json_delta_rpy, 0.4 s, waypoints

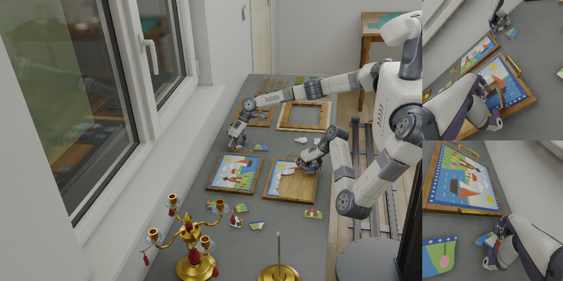R 696 -330 3, 0 -1 -100, 69 72 0, 22, tips 17 21 107, 17 71 108, 6 45 63, -10 43 56, -22 41 51. L 363 -111 30, 0 0 -100, -99 11 0, 26, tips 16 -19 107, 16 -75 108, 6 -45 63, -10 -43 55, -22 -42 50. Base. Camera 473 1370 1126, 17 -83 -53, -98 -15 -9

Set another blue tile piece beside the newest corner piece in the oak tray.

{"right": {"position": {"x": 0.1, "y": 0.3, "z": -0.5}, "grip": 0.07, "thumb": {"thumb_x": 0.6, "thumb_y": 11.8, "thumb_z": -3.5}, "index": {"index_x": 1.7, "index_y": -11.8, "index_z": -4.5}, "middle": {"middle_x": 0.0, "middle_y": 0.0, "middle_z": -0.1}, "ring": {"ring_x": -0.1, "ring_y": 0.3, "ring_z": -0.2}, "little": {"little_x": 0.4, "little_y": 0.0, "little_z": 0.0}}, "left": {"position": {"x": 0.0, "y": 0.0, "z": -4.0}, "rotation": {"roll": 0.1, "pitch": -0.1, "yaw": -0.1}, "grip": 0.11, "thumb": {"thumb_x": 0.6, "thumb_y": -11.3, "thumb_z": -3.4}, "index": {"index_x": 1.7, "index_y": 12.3, "index_z": -4.3}, "middle": {"middle_x": 0.0, "middle_y": 0.0, "middle_z": -0.1}, "ring": {"ring_x": -0.1, "ring_y": -0.3, "ring_z": -0.2}, "little": {"little_x": 0.4, "little_y": 0.0, "little_z": 0.0}}, "base": {"forward": 0.0, "left": -0.1, "turn_left": 0.0}}
